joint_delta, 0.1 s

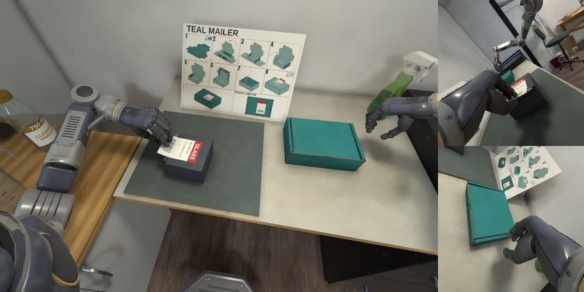R joints 53 69 -48 54 79 -89 -59, 577 -398 1018, 0 0 -100, 65 76 0, 24, tips 15 28 124, 21 66 126, 4 67 125, -12 67 121, -27 69 109. L joints 52 52 -50 62 111 -107 -86, 467 221 999, -6 -57 -82, 9 81 -58, 3, tips 15 -34 124, 21 -51 126, 4 -53 125, -12 -49 122, -27 -49 109. Torso joints 619. Base. Head 8 52. Camera 108 10 1474, 61 9 -79, 14 -99 0

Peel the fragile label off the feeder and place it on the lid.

R500500500500500500500501t500500500i500500500m500500500l500500500 L498505507518504502524497t501488497i499508497m500501499r500503499l500500500 B500500500 E500500
